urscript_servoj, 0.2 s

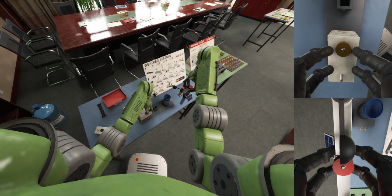R joints 6 12 83 19 119 149 74, 575 -246 273, 0 0 -100, 78 63 0, 16, tips 18 -16 145, 18 17 145, -18 17 145, -18 -16 145. L joints -21 -23 85 40 135 127 -163, 459 51 123, -1 0 -100, -76 -65 1, 30, tips 19 22 147, 18 -24 147, -18 -24 147, -18 24 147. Torso joints 747. Base. Camera 105 6 802, 56 6 -83, 10 -99 0
servoj([0.0979, 0.2116, 1.4417, 0.3245, 2.0742, 2.6068, 1.2928]) # right
rq_move(222) # right
set_thumb([0.018, -0.016, 0.145]) # right
set_index([0.018, 0.017, 0.145]) # right
set_middle([-0.018, 0.017, 0.145]) # right
set_ring([-0.018, -0.016, 0.145]) # right
servoj([-0.3646, -0.4047, 1.4779, 0.6974, 2.3604, 2.2170, -2.8502]) # left
rq_move(195) # left
set_thumb([0.019, 0.022, 0.147]) # left
set_index([0.018, -0.024, 0.147]) # left
set_middle([-0.018, -0.024, 0.147]) # left
set_ring([-0.018, 0.024, 0.147]) # left
set_torso([0.747])
set_base([0.000, 0.000, 0.0000])

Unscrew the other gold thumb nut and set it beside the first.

servoj([0.0977, 0.2120, 1.4456, 0.3216, 2.0718, 2.6095, 1.2907]) # right
rq_move(251) # right
set_thumb([0.019, 0.021, 0.122]) # right
set_index([0.019, -0.037, 0.097]) # right
set_middle([-0.018, -0.036, 0.098]) # right
set_ring([-0.018, 0.035, 0.104]) # right
servoj([-0.3633, -0.4105, 1.4648, 0.7002, 2.3785, 2.1805, -2.8997]) # left
rq_move(240) # left
set_thumb([0.019, 0.016, 0.147]) # left
set_index([0.018, -0.018, 0.147]) # left
set_middle([-0.018, -0.018, 0.147]) # left
set_ring([-0.018, 0.019, 0.147]) # left
set_base([0.000, 0.000, 0.0001])
